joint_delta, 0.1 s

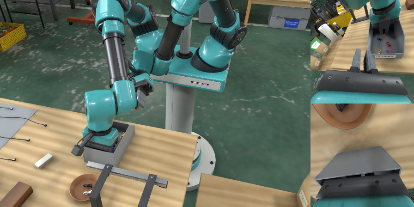R joints -16 59 76 -32 47 36, 775 -78 20, 15 -3 -99, 2 -100 3, 12. L joints -29 49 131 -130 79 -50, 585 -24 102, 91 27 -31, 9 -87 -49, 12. Camera 1268 272 693, -74 -25 -62, -32 95 -1

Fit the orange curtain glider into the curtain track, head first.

R500500500500500500488
